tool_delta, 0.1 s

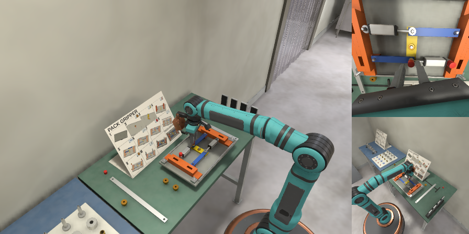R 74 1007 1043, 0 100 0, -42 0 -91, 28. Base. Camera 1130, -1 63 77, 100 2 0

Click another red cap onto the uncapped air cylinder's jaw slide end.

R486464480500500503500 B500500500
